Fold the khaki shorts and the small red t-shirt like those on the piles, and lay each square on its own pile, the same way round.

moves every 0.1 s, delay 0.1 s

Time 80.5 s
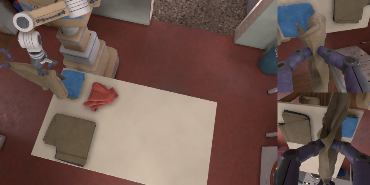C575 R332728350526594476524517595004t500496644i500517644e289667416 L382727337485596477476474406003t500496643i500477645e438660385

B501496506
B502492513
B504485522
B506479530
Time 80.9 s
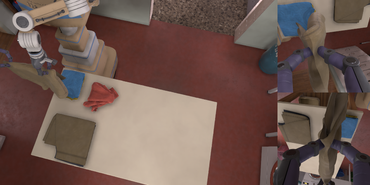C575 R333728349526594477522517596004t500496644i500517644e287667413 L384728337486596477479474406003t500496643i500477645e436660388

B508473538
B509469544
B510464551
B512458559
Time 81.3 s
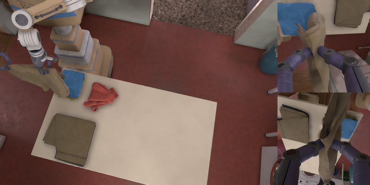C575 R334728344529594481510517598004t500496644i500517644e280667401 L385728339489596475490474404003t500496643i500477645e432660396

B513456563
B515452570
B516448574
B516445577
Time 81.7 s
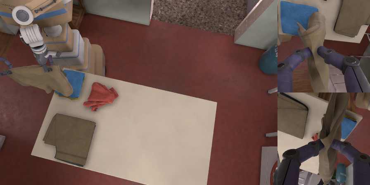C575 R337728338532594486493517598004t500497644i500517644e275667388 L389728342493596474506474404002t500496643i500477645e425660405

B517444580
B518443583
B518443581
B519441583
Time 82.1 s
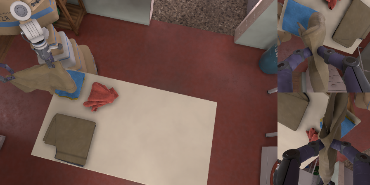C575 R343728330535594495467517593004t500497644i500517644e271668358 L392728348500596473532474409002t500496643i500477645e408660420

B518444581
B518443582
B517445578
B516448574
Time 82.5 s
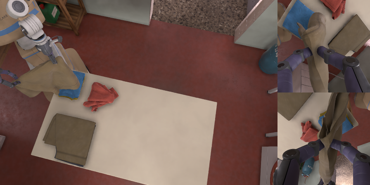C575 R350728325535594503448517584003t500497644i500517644e272668340 L394728352506596474551474418002t500496643i500477645e397660426

B515450571
B514455564
B512459559
B511463553
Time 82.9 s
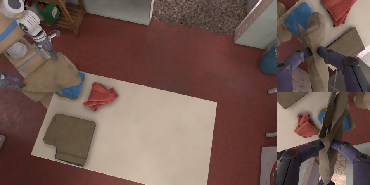C575 R358728321533594511430517569003t500497644i500517644e280667315 L394727358512596476569474432002t500496643i500477645e378660430

B510466548
B508471541
B506477532
B504483525
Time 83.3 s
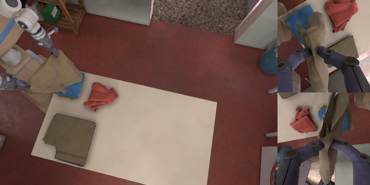C575 R363728319532594515421517559003t500497644i500517644e286667304 L394728361516596478578474442002t500496643i500477645e369660431

B503489516
B502494507
B502495503
B506491503
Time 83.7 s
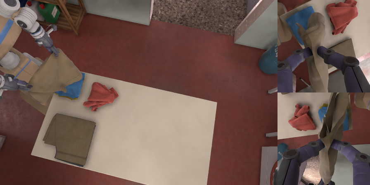C575 R365728319531594516418517555003t500497644i500517644e288667301 L394727362516596478580474446002t500496643i500477645e367660430

B512482505
B518472508
B522464511
B527457513
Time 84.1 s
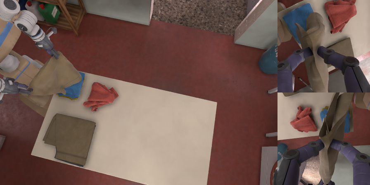C575 R366728311531594517417517554003t500497644i500517644e290668288 L395728354517596479581474447002t500495643i500477645e365660418

B531452515
B534448516
B536445517
B537443517
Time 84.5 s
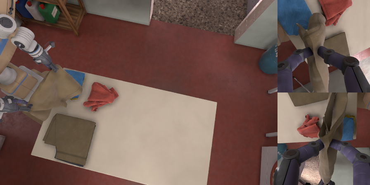C575 R370728290530594518415517550003t500497644i500517644e295668263 L396728334518596479583474451002t500495643i500477645e364660397

B536443517
B535446517
B533449516
B531453514
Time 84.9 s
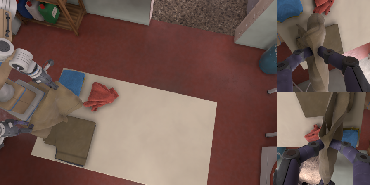C575 R374728265529594520413517545003t500497644i500517644e301667236 L398727311519596481586474455002t500495643i500477645e363660374

B527459512
B523464511
B516473508
B511481506
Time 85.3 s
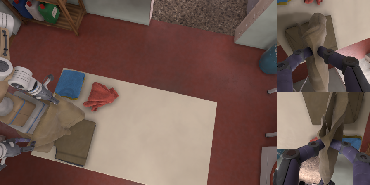C575 R379728248528594521411517542003t500497644i500517644e306667218 L401728295519596481587474458002t500495643i500477645e364660358

B506491503
hold
hold
hold
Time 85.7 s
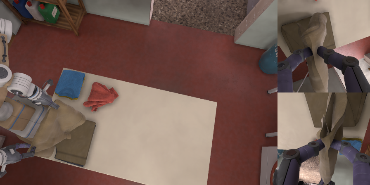C575 R380728246528594521411517541003t500497644i500517644e307667215 L401727293520596481588474459002t500495643i500477645e364660356

hold
hold
hold
hold
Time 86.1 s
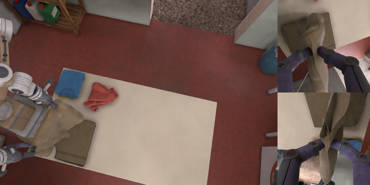C575 R380728246528594521411517542003t500497644i500517644e307667215 L402728293520596481588474459002t500495643i500477645e364660356

hold
hold
hold
hold
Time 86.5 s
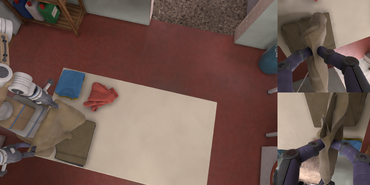C575 R380728246528594521411517541003t500497644i500517644e307667216 L402728293520596481588474459002t500495643i500478645e364660356

hold
hold
hold
hold
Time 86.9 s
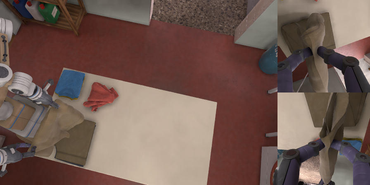C575 R380728246528594521411517541003t500497644i500517644e307667216 L402728293520596481588474459002t500495643i500478645e364660356

hold
hold
hold
hold
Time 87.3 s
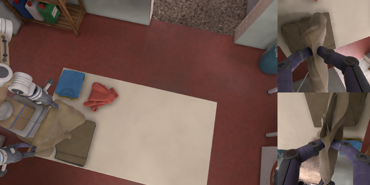C575 R380728246528594521411517541003t500497644i500517644e307667216 L402728293520596481588474459002t500495643i500478645e364660356

hold
hold
hold
hold
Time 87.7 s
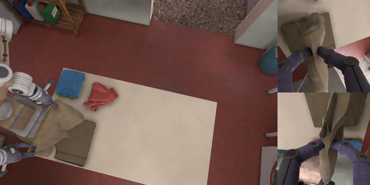C575 R380728246528594521411517541003t500497644i500517644e307667216 L402728293520596481588474459002t500495643i500478645e364660356

hold
hold
hold
hold
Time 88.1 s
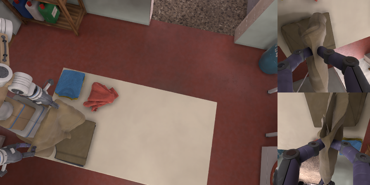C575 R380728246528594521411517541003t500497644i500517644e307667216 L402728293520596481588474459002t500495643i500478645e364660356

hold
hold
hold
hold
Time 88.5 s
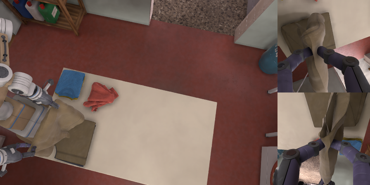C575 R380728246528594521411517541003t500497644i500517644e307667216 L402728293520596481588474459002t500495643i500478645e364660356

hold
hold
hold
hold
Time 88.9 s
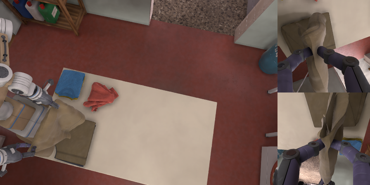C575 R380728246528594521411517541003t500497644i500517644e307667216 L402728293520596481588474459002t500495643i500478645e364660356

hold
hold
hold
hold
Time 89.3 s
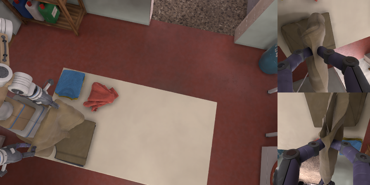C575 R380728246528594521411517541003t500497644i500517644e307667216 L402728293520596481588474459002t500495643i500478645e364660356

hold
hold
hold
hold
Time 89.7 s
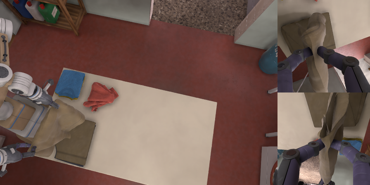C575 R380728246528594521411517541003t500497644i500517644e307667216 L402728293520596481588474459002t500495643i500478645e364660356

hold
hold
hold
hold
hold
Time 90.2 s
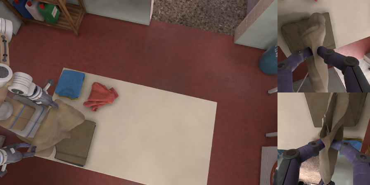C575 R380728246528594521411517541003t500497644i500517644e307667216 L402728293520596481588474459002t500495643i500478645e364660356

hold
R494499498500503500500 L500499495500502498500
R490500495500506500500 L502499490500505496500
R487501492500509500500 L503500484500509495500
R485502491500511500500 L504500479499511494500
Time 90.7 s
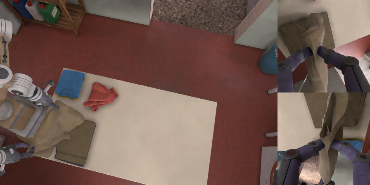C575 R378728245529594519413517547003t500497644i500517644e305667211 L403728290522596480584471455002t500496643i500478645e363661353

R484502491500512500500e490497486 L505501478499511493500
R484502491500512500500e489496488 L505501478499511492500
R485501492500512500500e492498490 L503500479499511493500
R486501493500512500500e493497493 L503500479499511493500
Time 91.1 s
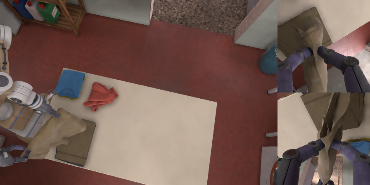C575 R372730240533594514424518562003t500497644i500517644e300666205 L405729280527593475572463441002t500496643i500478645e363662347

R487502494500513500500e493495495 L504501478498511493500
R487502495500513501500e494497496 L503501478497511494500
R488501495500513501500e496498497 L502501478497511494500
R488501496500513500500e495496499 L502501478497511494500
